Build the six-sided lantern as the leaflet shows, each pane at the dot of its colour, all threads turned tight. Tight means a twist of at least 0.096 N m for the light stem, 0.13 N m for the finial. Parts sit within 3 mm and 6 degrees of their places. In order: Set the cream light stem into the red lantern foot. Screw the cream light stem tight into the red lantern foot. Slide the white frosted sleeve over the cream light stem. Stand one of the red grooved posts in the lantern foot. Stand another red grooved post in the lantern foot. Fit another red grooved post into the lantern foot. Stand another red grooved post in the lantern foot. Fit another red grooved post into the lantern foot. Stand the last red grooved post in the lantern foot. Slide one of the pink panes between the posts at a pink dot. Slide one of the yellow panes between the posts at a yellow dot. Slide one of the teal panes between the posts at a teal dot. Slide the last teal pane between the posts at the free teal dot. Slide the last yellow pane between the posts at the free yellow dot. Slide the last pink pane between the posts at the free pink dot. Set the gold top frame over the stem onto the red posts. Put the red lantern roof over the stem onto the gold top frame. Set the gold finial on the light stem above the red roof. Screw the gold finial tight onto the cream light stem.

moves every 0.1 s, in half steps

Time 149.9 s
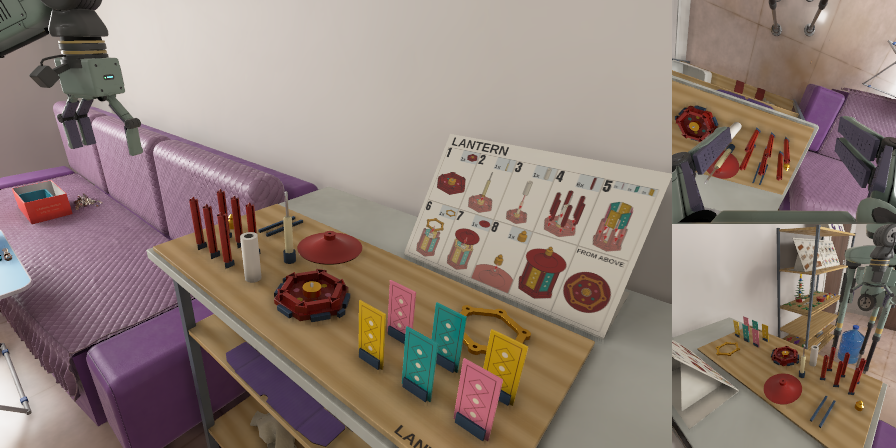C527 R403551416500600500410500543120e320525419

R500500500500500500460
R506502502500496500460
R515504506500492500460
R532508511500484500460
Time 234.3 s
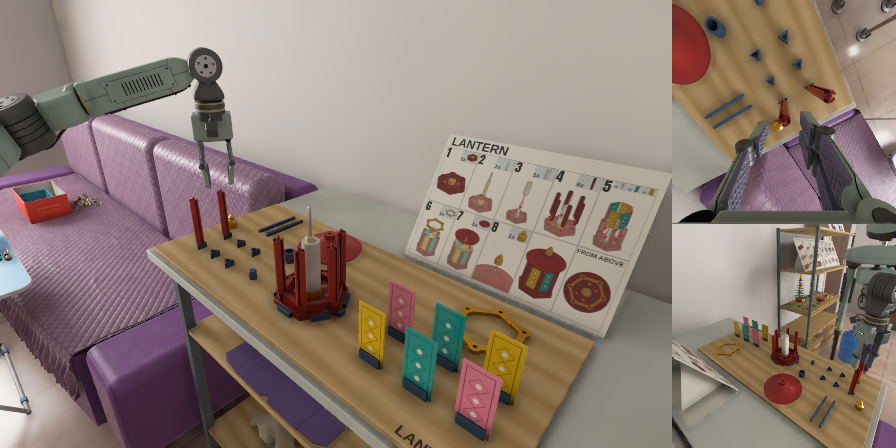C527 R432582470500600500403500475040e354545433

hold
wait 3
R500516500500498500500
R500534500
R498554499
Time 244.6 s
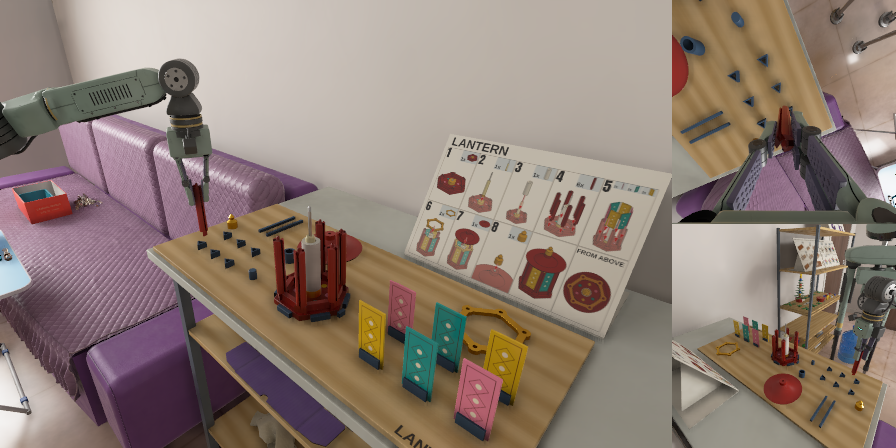C527 R424587455500600500405500467018e340546433

R576490446500462500500
R580496444500460500500
R581500442500460500500
R578500443500460500500
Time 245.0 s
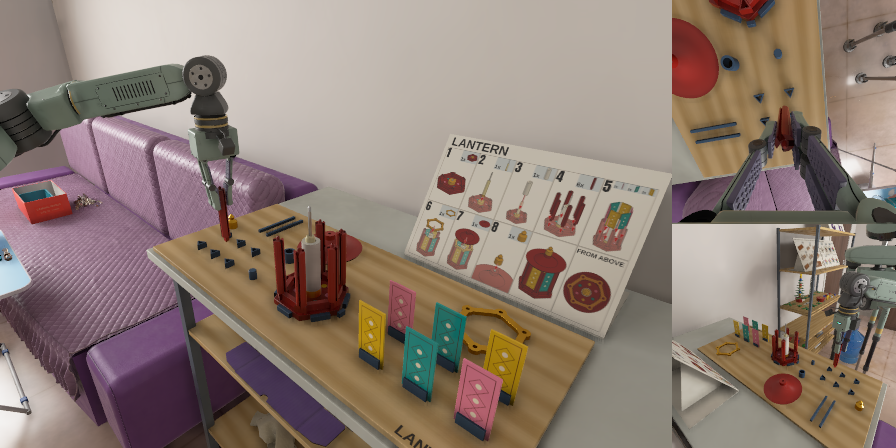C527 R442585443499600500419500441018e354542432

R578500443501458498500
R578500443501460498500
R581500442500460497500
R580500444498460499500
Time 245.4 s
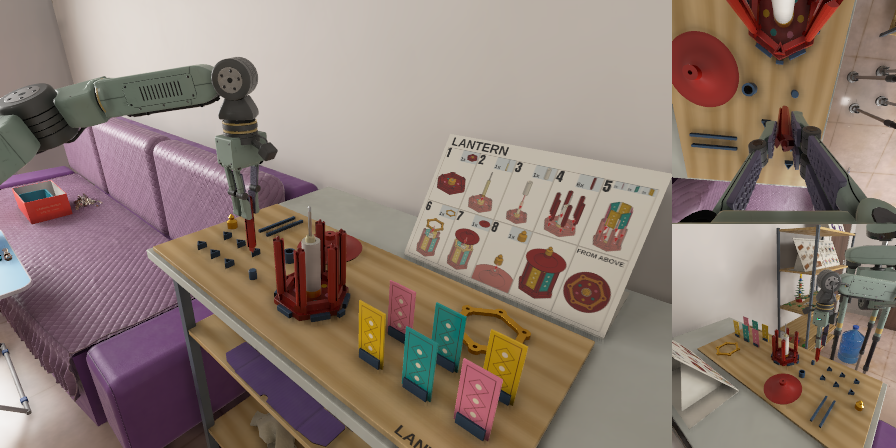C527 R456585433500600500437500422018e370540429

R578500446500460500500
R578500443501460498500
R568502450501464498500
R554504462501472498500
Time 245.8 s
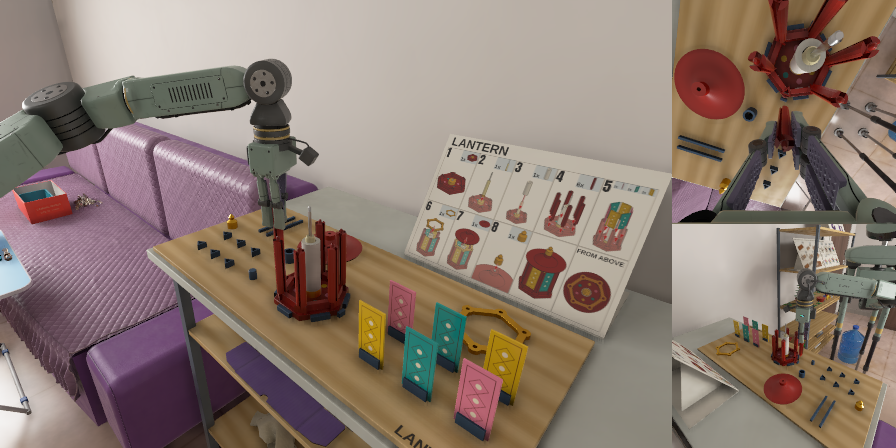C527 R473585421500600500461500408018e385539423

R535512476500482500500
R519518487500492500500
R505514496
hold
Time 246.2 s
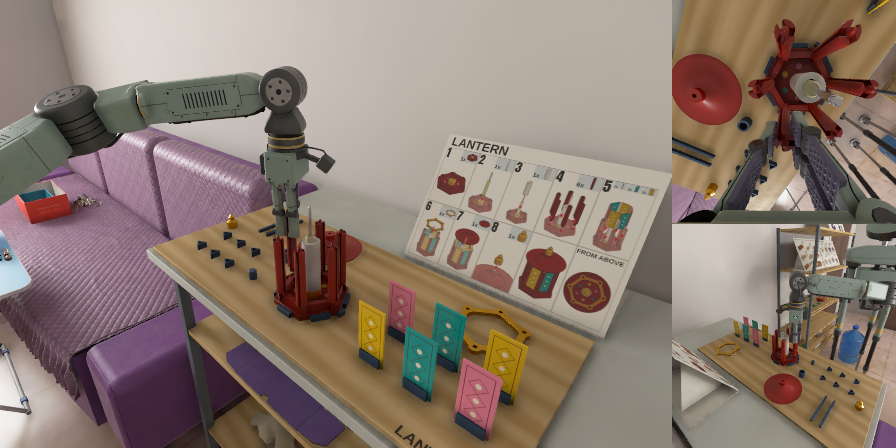C527 R479588417500600500472500404018e390540421

hold
R500500500
hold
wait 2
R500508500
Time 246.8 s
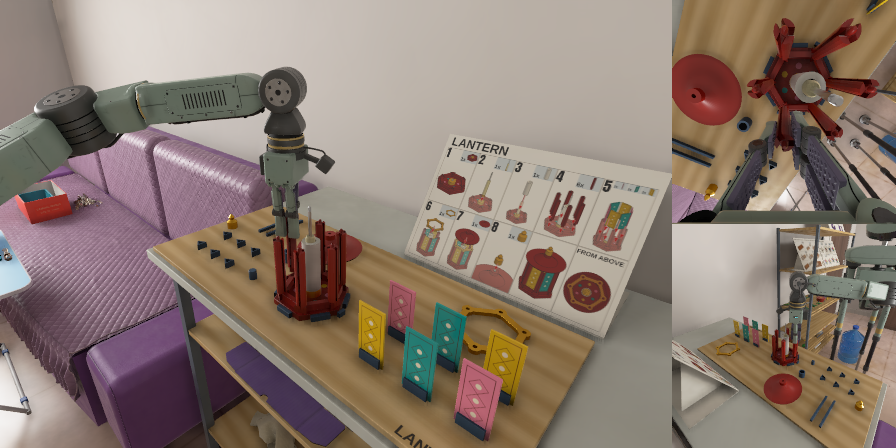C527 R479588417500600500472500404018e390540421

R500516500498502499500
R499520502
R500518500
R500516500
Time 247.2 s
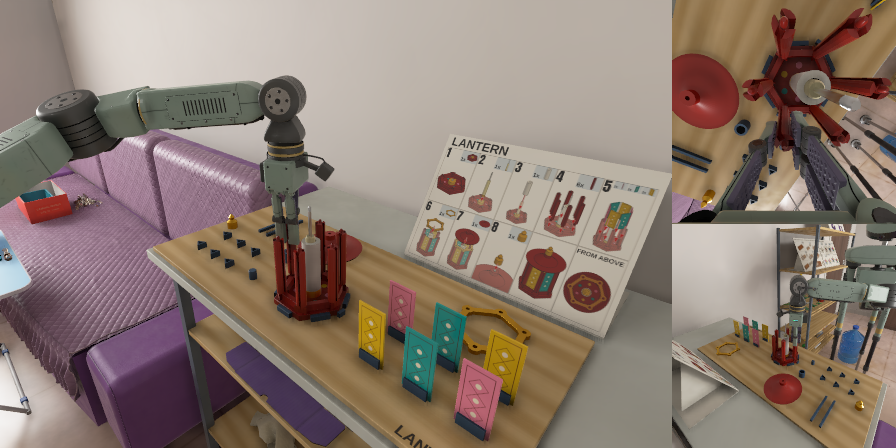C527 R479592417500600499471499404018e389542422

R500514500
R500508500
R500504500
hold
hold
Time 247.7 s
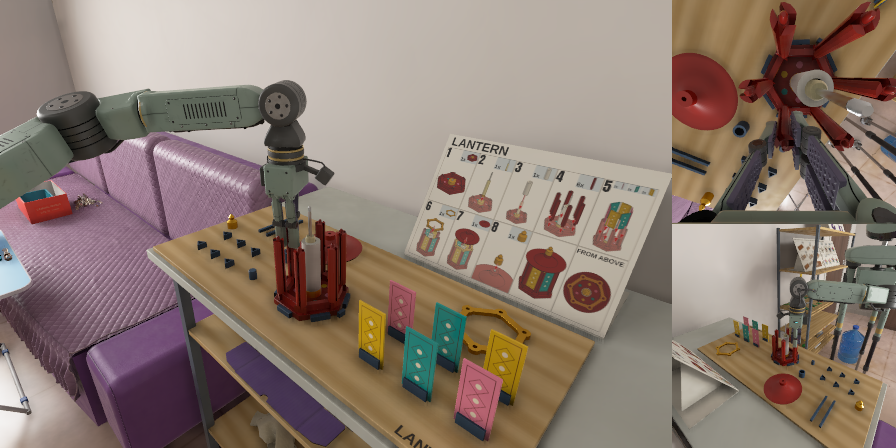C527 R479593417500600499471500404018e389542422

R500500500500500500514
hold
R500498500
R500494500
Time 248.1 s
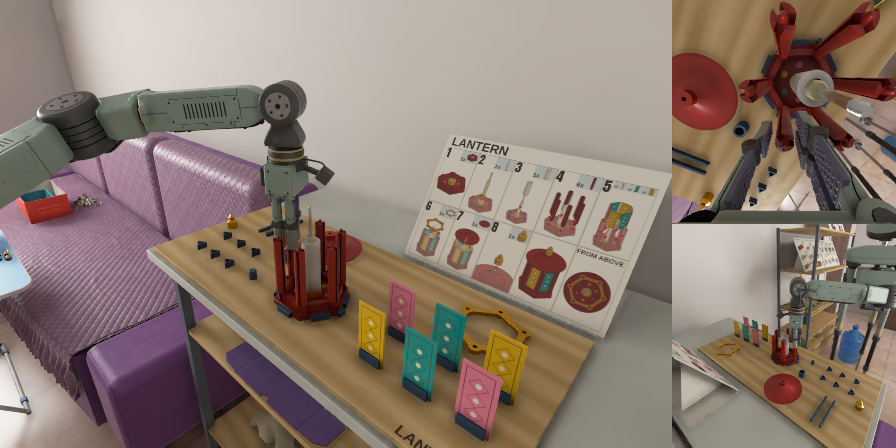C527 R479593417500600499471500404032e389542422

R500484500
R500472500
R500452500
R500436500
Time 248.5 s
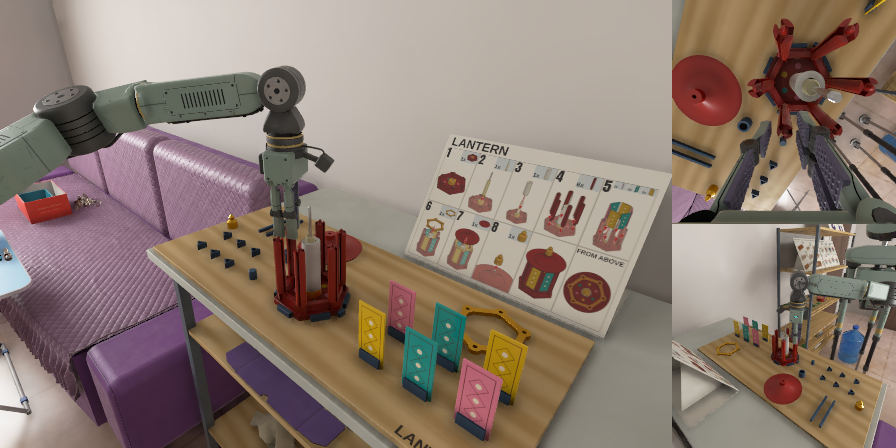C527 R479586417500600499471499404032e389540421

R500422500
R500416500
R500422500
R500436500
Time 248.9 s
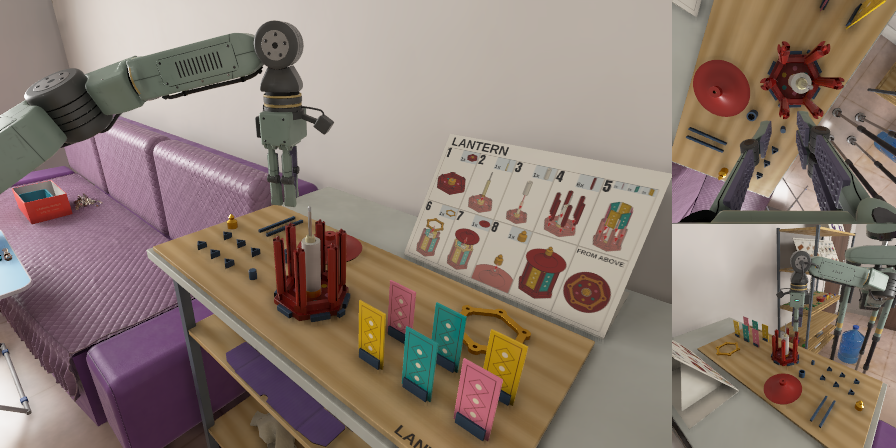C527 R479570417500600499471499404032e391533417

R501454498
R500472500
R500488500
hold
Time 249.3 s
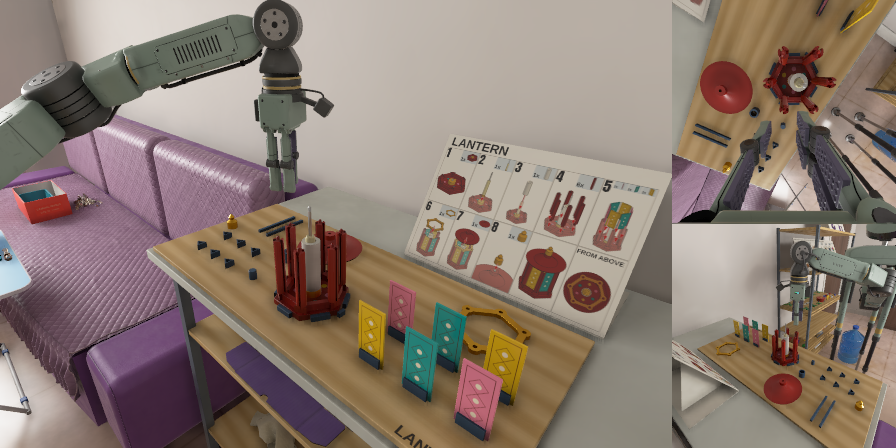C527 R479564417500600499471499404032e393530414

hold
hold
R500500500 B503498497
B513493487
B527486472
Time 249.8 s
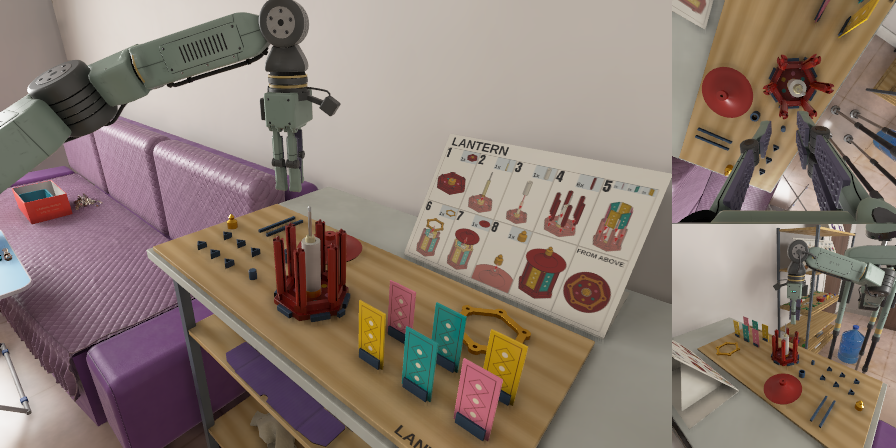C527 R484564415501600500469500405032e396530415

B539479458
B548474449
B552471445
B553471445
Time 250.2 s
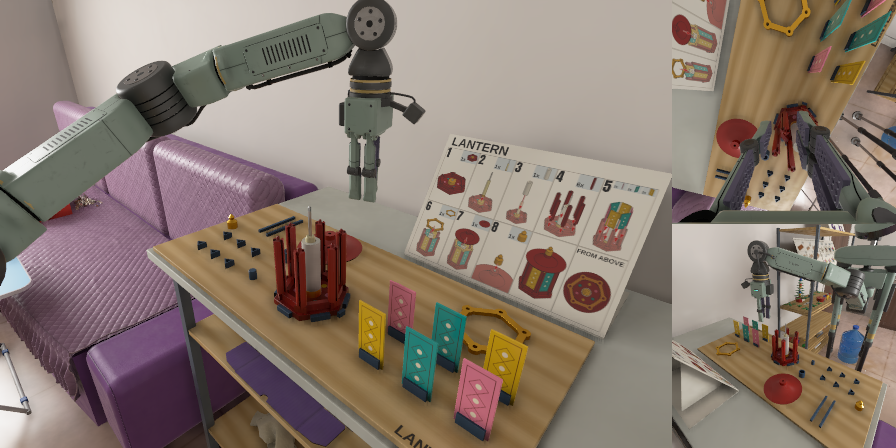C527 R519564404500600499455499411032e428530416

B548474449
B538479458
B526486472
B511494488
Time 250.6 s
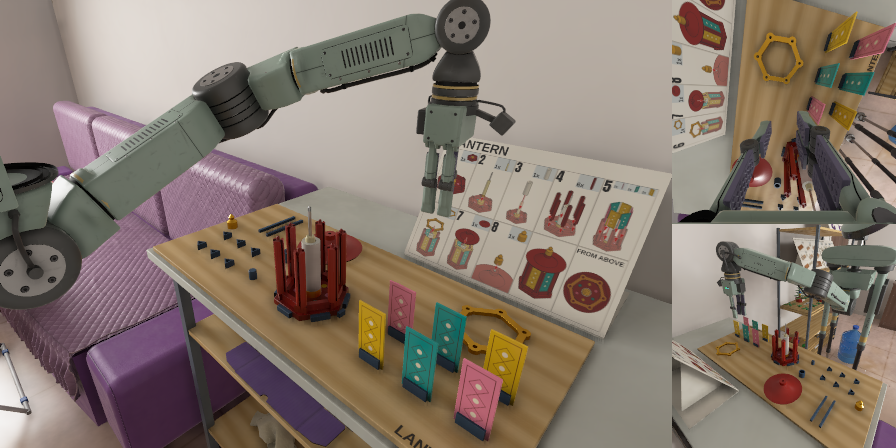C527 R543565392500600499446499416032e458530413

hold
hold
hold
hold
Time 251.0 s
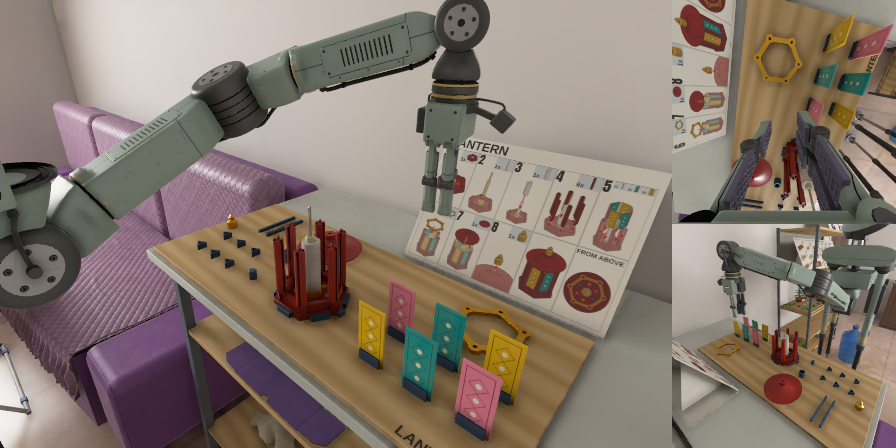C527 R542564392500600499446500416032e458530413

hold
hold
R492510493500502500490
R484522486500506500500
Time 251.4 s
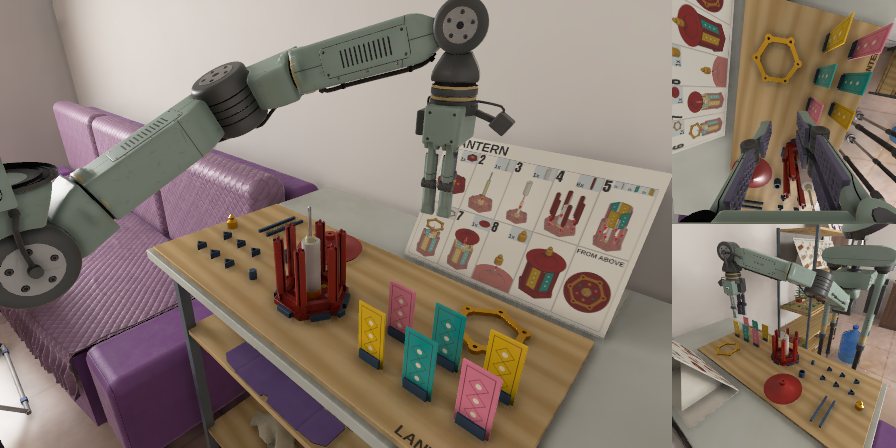C527 R542565392500600499446500416031e458530413

R471538475500512500500
R462550465500516500500
R454564456500518500500
R451566454500518500500
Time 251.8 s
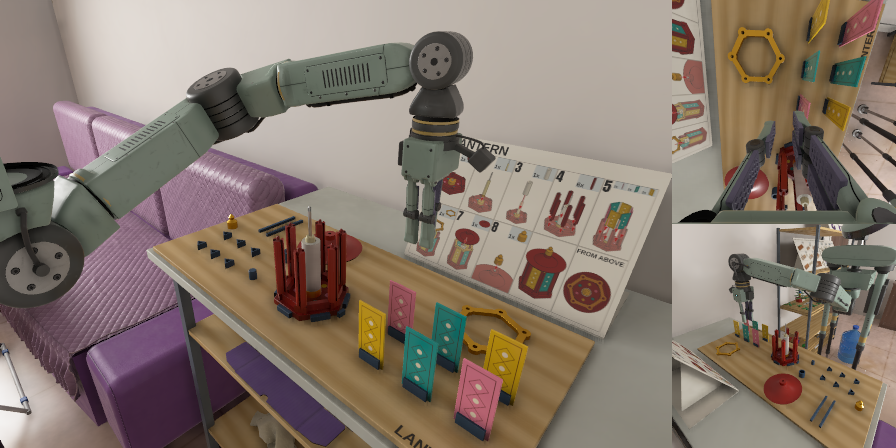C527 R534577383500600500436500423022e454533420

R453562460500518500500
R461552467499514502500
R476540479499510502500
R491528490
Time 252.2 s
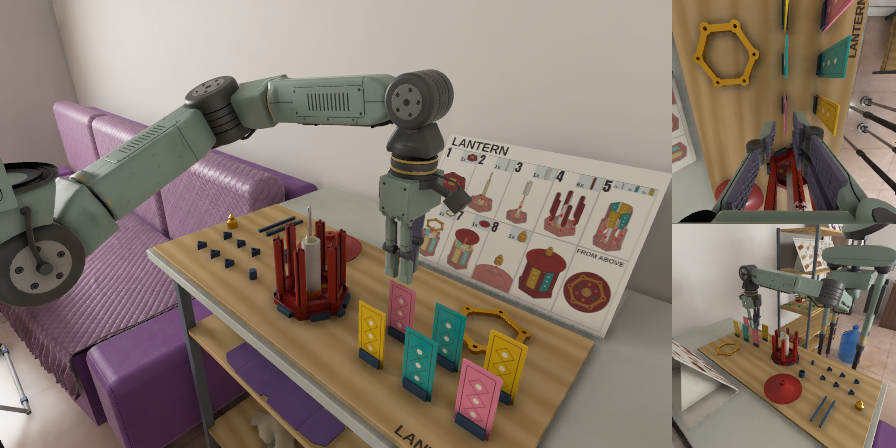C527 R527587377500600500429501429022e451536424

R497514497
hold
hold
hold
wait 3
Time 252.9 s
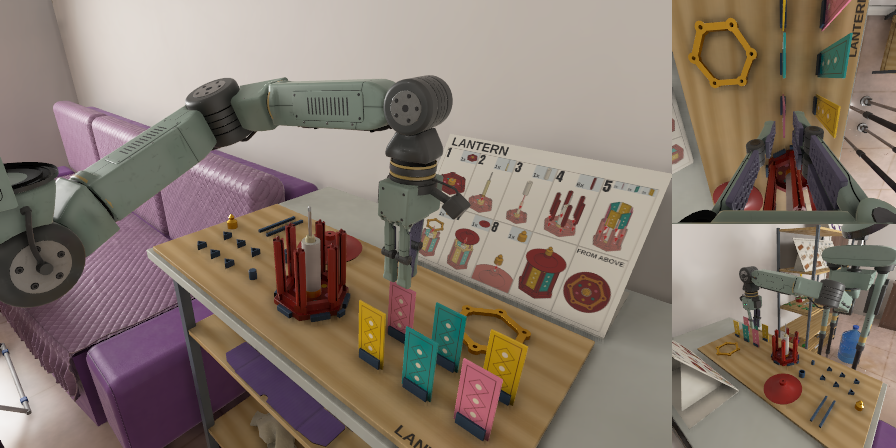C527 R527588377500600500429500429022e451537425

R500514500
R500526500500502500500
R500530500
R500522500500500500478
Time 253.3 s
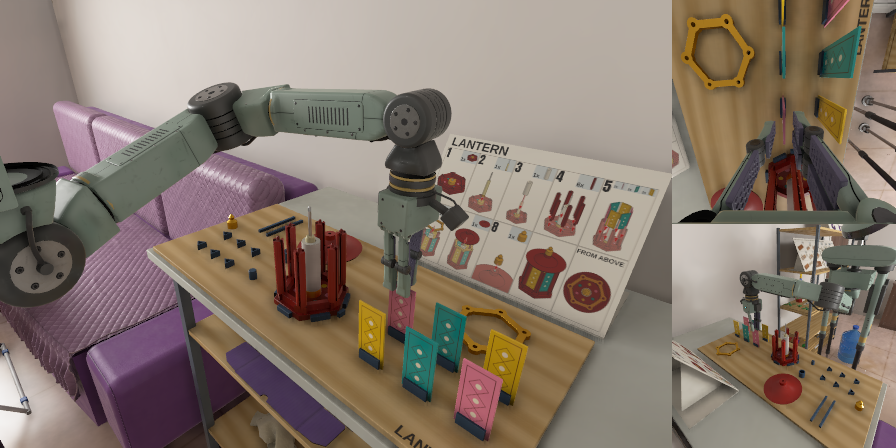C527 R527592377500600500429500430022e451539426

R500514500500500500500
hold
R500502500
hold
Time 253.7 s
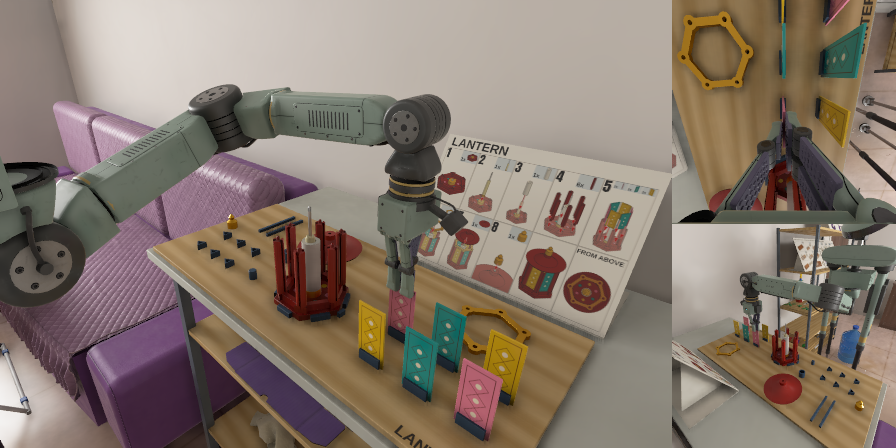C527 R527594377500600500429500430003e451540426

hold
hold
hold
R500484500
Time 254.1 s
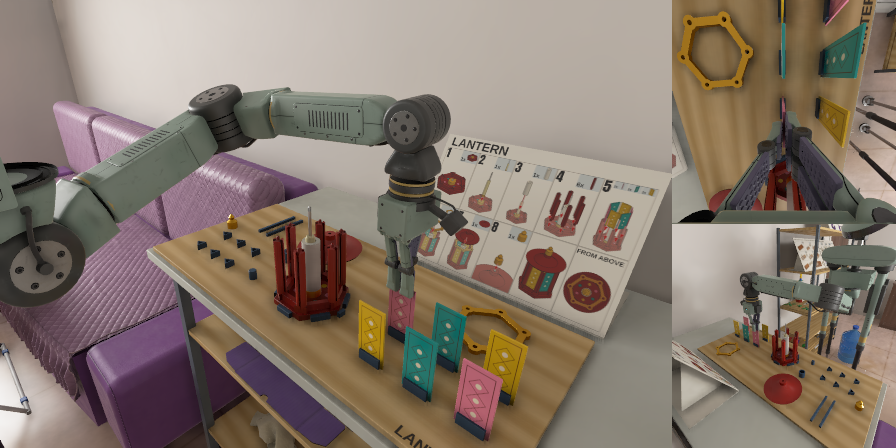C527 R527594377500600500429500430002e451540426

R499464502500502500500
R494444506500508500500
R490434511500518500500
R482432519500528500500
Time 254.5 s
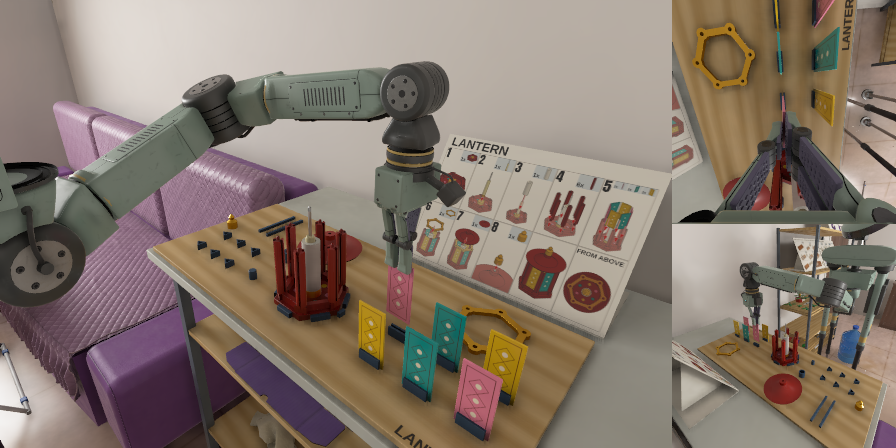C527 R525582379500600500423500436002e449536425

R479436522499534502500
R476438525501538503500
R475440527501540503500
R475440527499540502500
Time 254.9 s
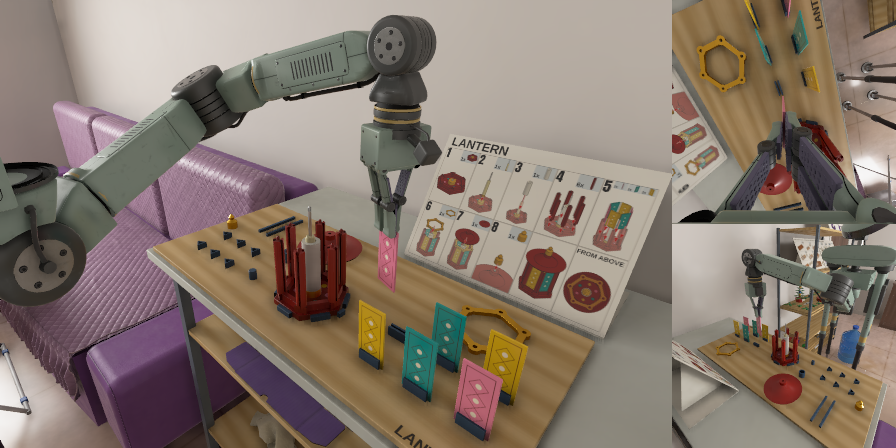C527 R520569384499600500408499460002e445533426

R475438527499542502500
R473442528502540501500
R470446530502540501500
R466456535499540502500
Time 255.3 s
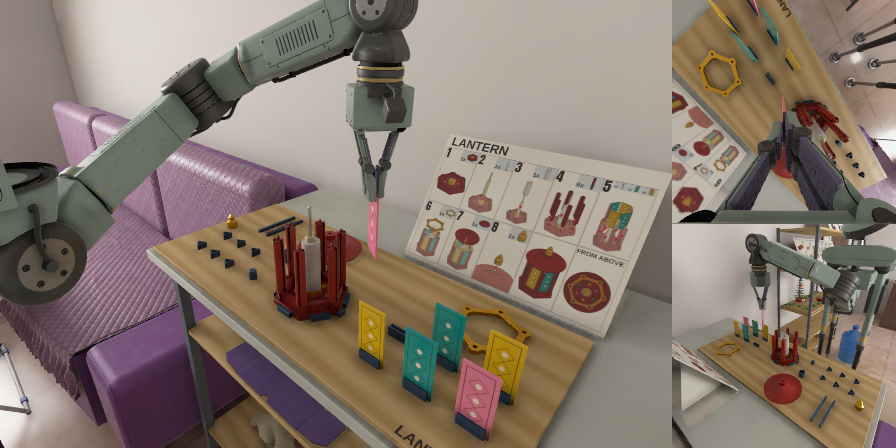C527 R514557390499600501401499488002e441530428

R464468540499542502500
R460484545499540502500
R458492546499538502500
R458498545499534502500
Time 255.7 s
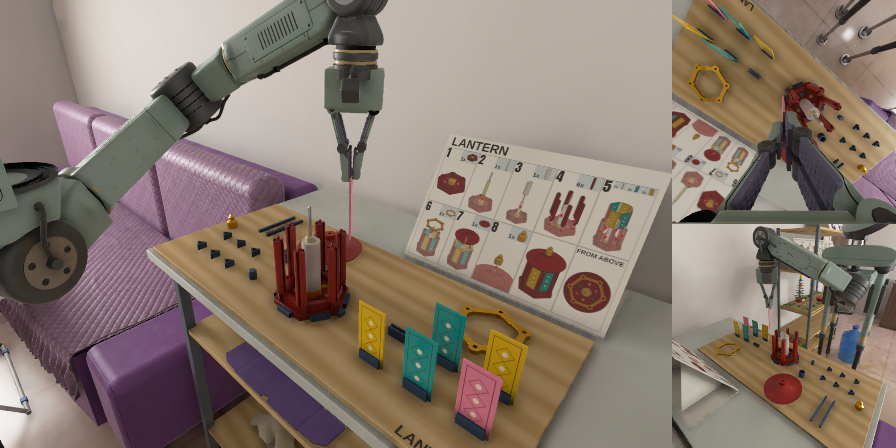C527 R507554398499600500401499513002e434532433

R466502536501528503500e465504519
R477508523501520503500e468496512
R487512512500512500500e476492506
R494512504e488498504
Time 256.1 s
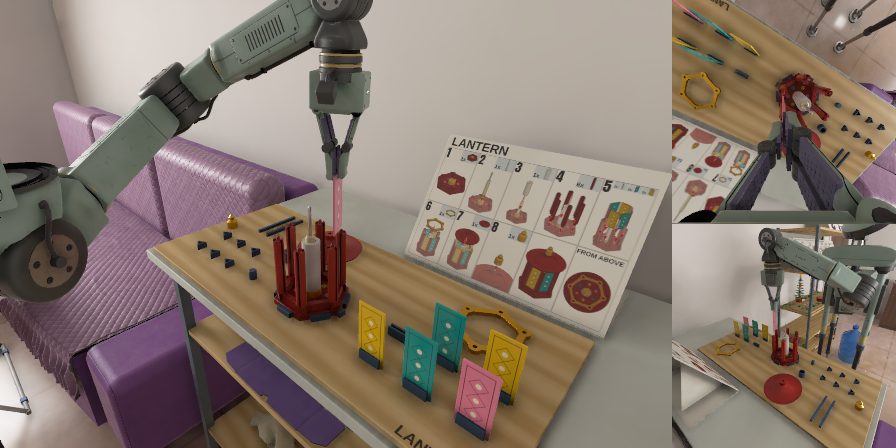C527 R501556403498600501404498528002e428532436

Re496498501
R500500500
hold
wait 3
R500510500
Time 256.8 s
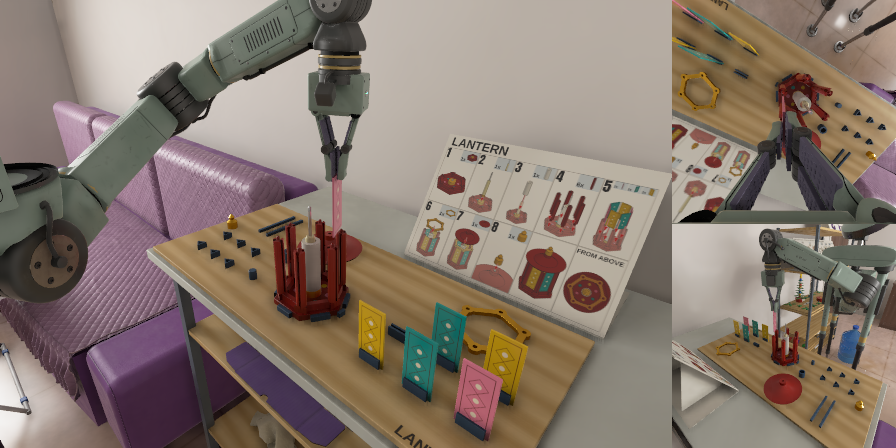C527 R501556403498600500404498528002e427532436

R502520501499500502500
R502526501
R501528498
R498540499
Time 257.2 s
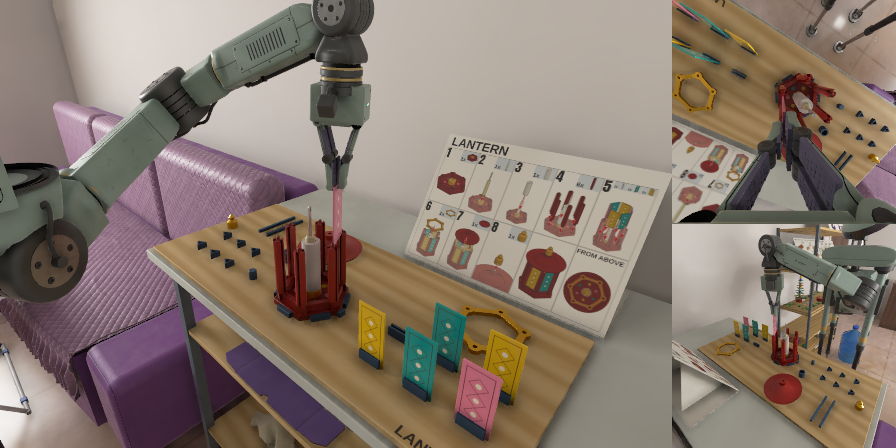C527 R501560403497600500404497528002e427535437

R500554500
R500566500
R500572500e486520514
R500570500e480502510
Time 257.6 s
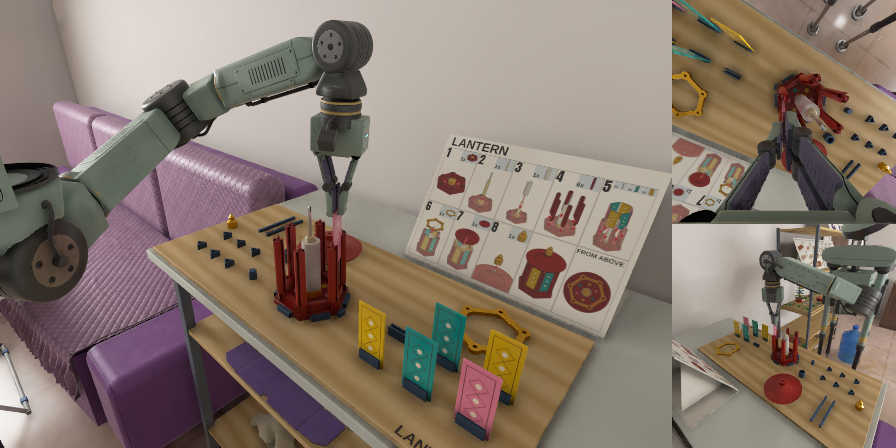C527 R501574403497600500404497528002e425540440

R500558500e485504507
R500544500e492510505
R500528500e496512505
R500512500
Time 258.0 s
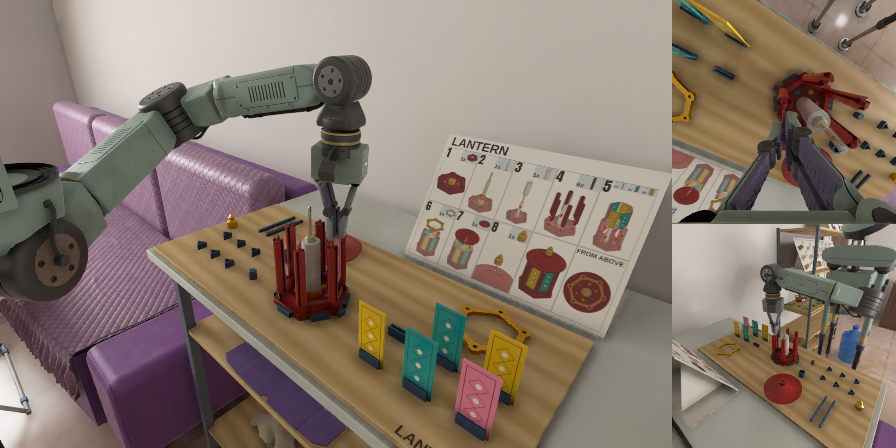C527 R501583403497600500404497528002e423541441

hold
hold
R500500500
R500500500500500500510
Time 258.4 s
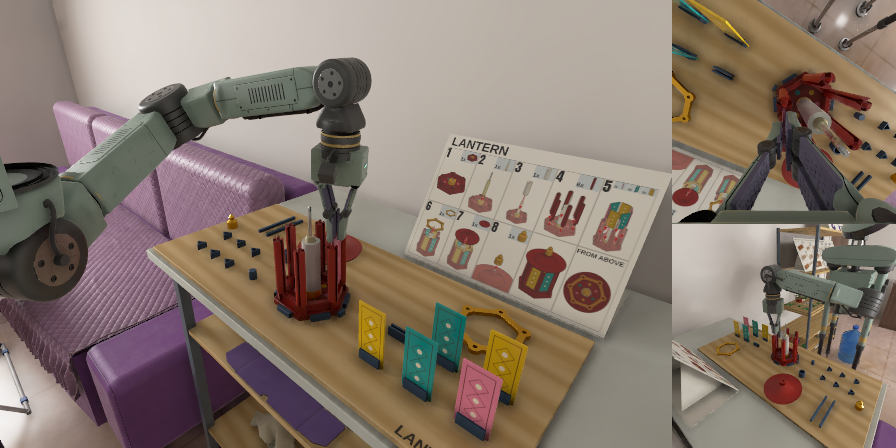C527 R501584403497600500404497528002e423541441

R500498500500500500507
hold
R500496500
R500494500
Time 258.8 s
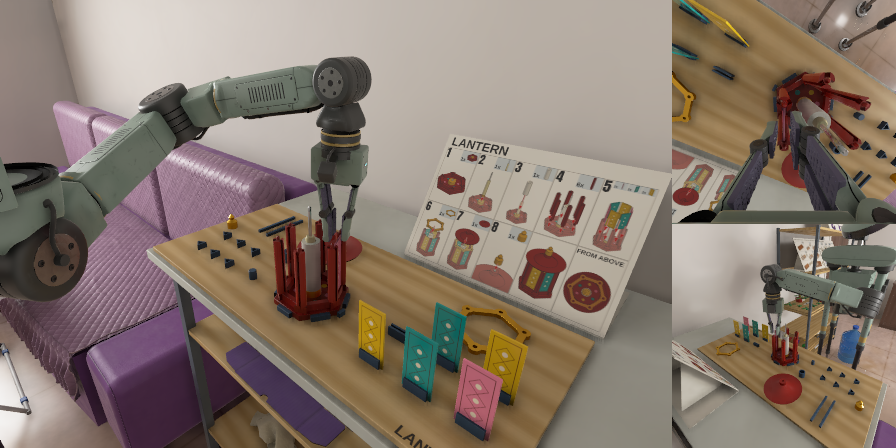C527 R501583403497600500404497528016e423541441

R501482498500498500500
R501470496500496500509
R503466486500490500500
R507474475503482499500
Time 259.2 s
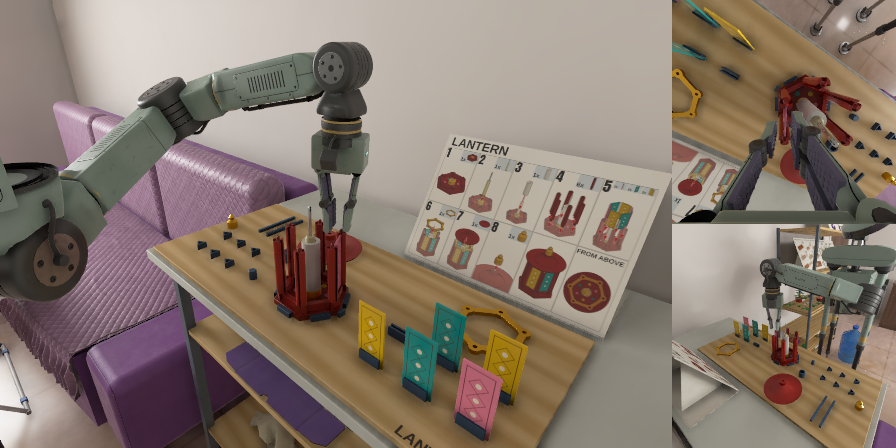C527 R502578401497600500403498523021e424539440

R512486462503472499500
R514496454500464500500
R515500448500462500500
R515502446501460498500
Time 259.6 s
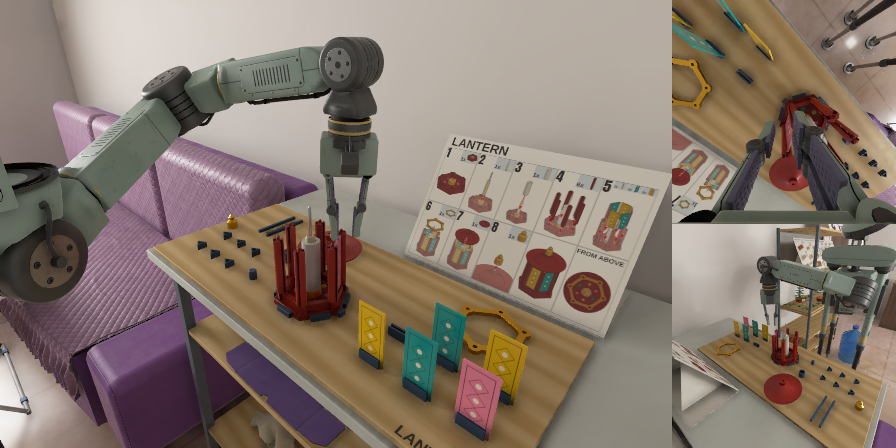C527 R505577392498600501400498499022e429534436

R515504446501460498500e528486480
R515508448499460497500e536508488
R515512448500460500500e537510486
R515514448500460500500e534502483
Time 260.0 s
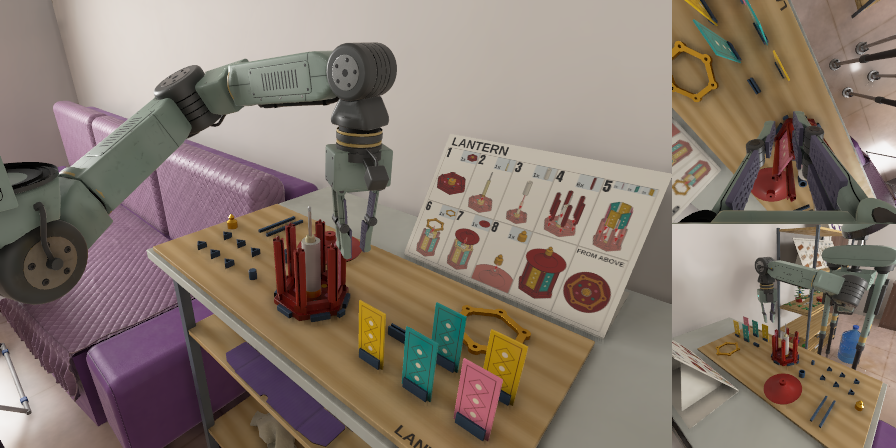C527 R508579381498600500405498470022e436533432

R516516450501460498500e537512486
R514520450499460497500e536518488
R514524450499460497500e533512484
R515524452501460498500
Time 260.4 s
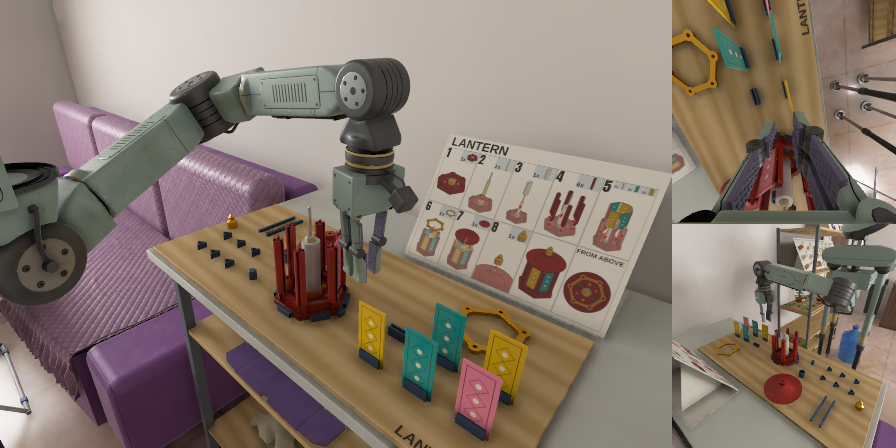C527 R511583371499600500417500445022e443535429

R513520458501464498500e530506481
R510518465498470499500e532522488
R506520477498480499500e523526496
R503520486500490500500
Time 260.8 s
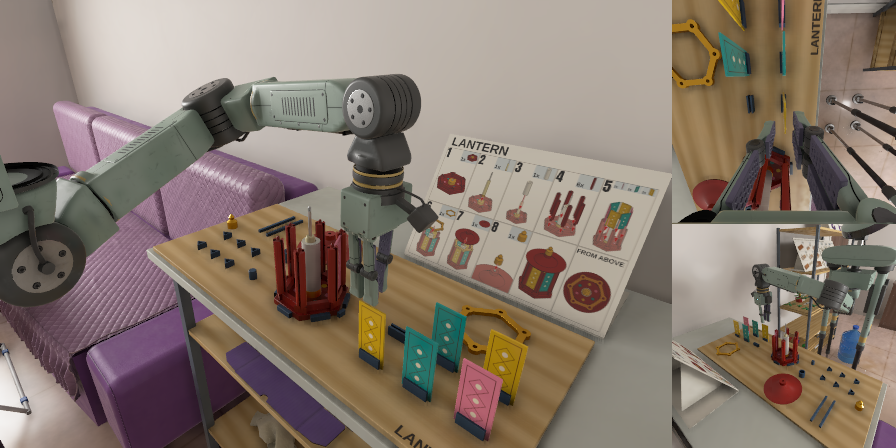C527 R513587364500600500428500430022e449538426

R500514494500496500500
R501504498
hold
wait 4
R500512500
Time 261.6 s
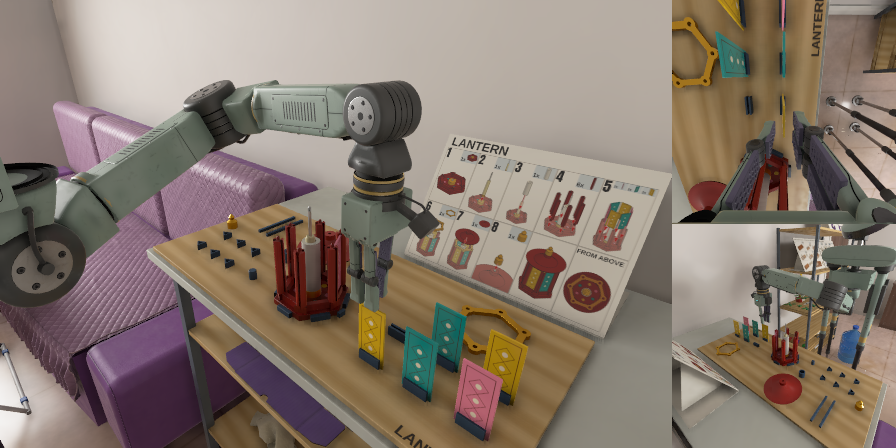C527 R513588364500600500429500429022e449538426

R501524498
R501528498
R501524498501502498478
R502516501
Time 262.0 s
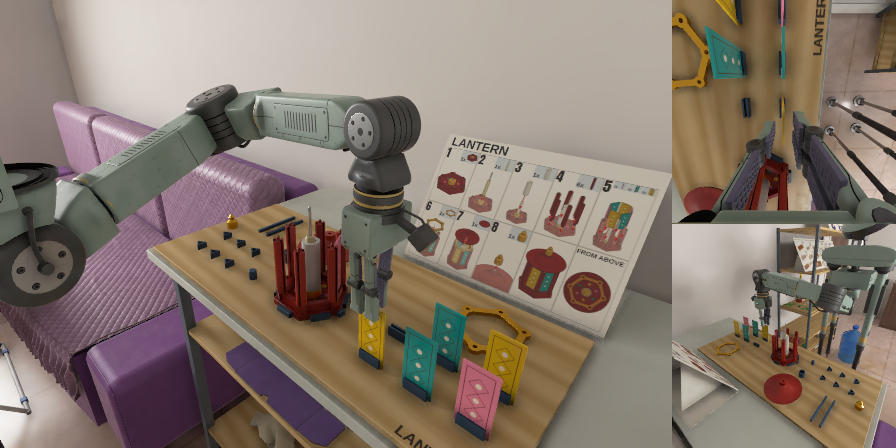C527 R514593364500600500429500430022e450540427

R502508501500500500500
hold
hold
hold
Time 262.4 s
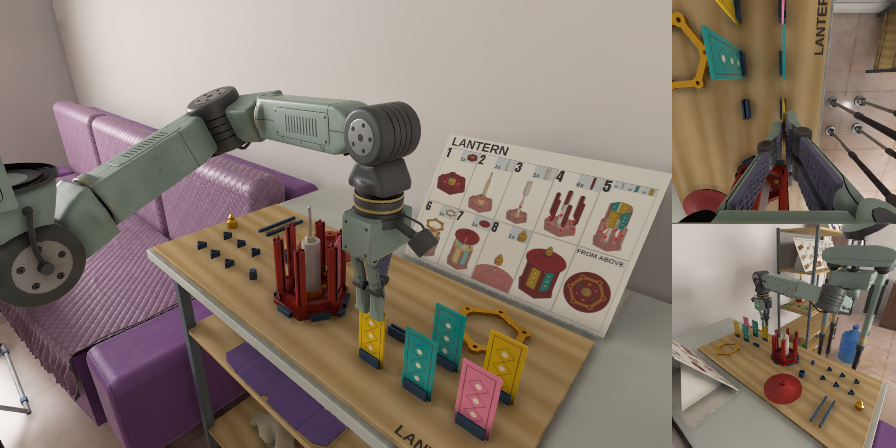C527 R514594364500600500429500430003e450541427

hold
hold
R500482500
R497462501
